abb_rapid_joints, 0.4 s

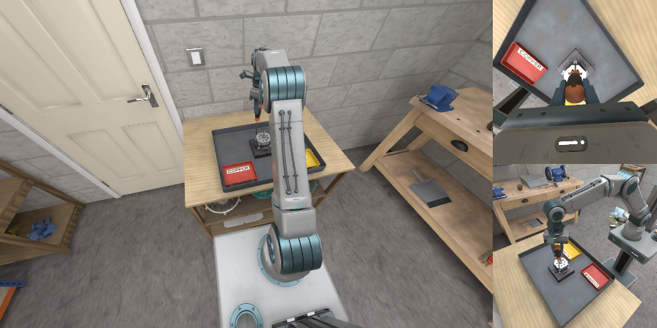R joints 5 43 -4 63 4 74 119, 690 -72 270, -1 1 -100, 79 -61 -1, 31. Torso joints 552. Base. Camera -3 135 756, 60 -13 -79, -21 -98 0
MoveAbsJ [4.5,43.3,-4.3,62.8,3.8,74.5,118.8], vmax, fine, tool0;
g_MoveTo 30.8;
Set_torso [552.3];
Set_base [0.0,0.0,0.0];

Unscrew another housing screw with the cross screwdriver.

MoveAbsJ [3.7,43.6,-5.6,64.3,4.5,72.5,132.3], vmax, fine, tool0;
g_MoveTo 0.1;
